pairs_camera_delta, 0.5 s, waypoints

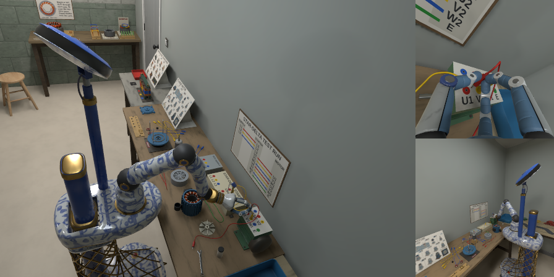R 219 363 1415, 95 32 5, -8 37 -92, 4, tips 0 -15 144, 6 6 141, -5 5 141. Base. Camera 1302, 11 -80 -59

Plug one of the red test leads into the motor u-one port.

position x=-2 y=+4 z=+6 rotation rx=+0.7 ry=-0.6 rz=+1.4 grip=-4 thumb thumb_x=+0 thumb_y=+14 thumb_z=-7 index index_x=-11 index_y=-9 index_z=-8 middle middle_x=+11 middle_y=-8 middle_z=-8
